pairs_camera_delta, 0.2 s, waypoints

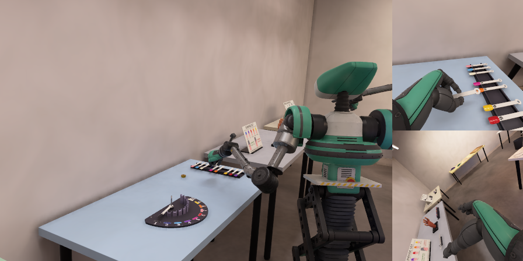R 851 -165 1979, -41 15 90, 91 8 40, 96, tips 15 -12 123, 21 106 124, 4 106 125, -13 107 122, -28 104 102. L 116 192 1950, 13 69 71, 93 16 -33, 1, tips 15 -35 124, 16 -58 126, 7 -44 70, -10 -41 62, -22 -39 56. Base. Camera 677, 4 -98 -20

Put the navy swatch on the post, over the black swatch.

R: position x=+0 y=+0 z=+0 rotation rx=+0.1 ry=+0.0 rz=+0.0 | L: position x=-30 y=+11 z=-64 rotation rx=-0.3 ry=-2.4 rz=-0.6 grip=-1 thumb thumb_x=+0 thumb_y=-4 thumb_z=-1 index index_x=+0 index_y=+3 index_z=-1 middle middle_x=+0 middle_y=+0 middle_z=+0 ring ring_x=+0 ring_y=+0 ring_z=+0 little little_x=+0 little_y=+0 little_z=+0 | base forward=+0 left=+0 turn_left=+0.0
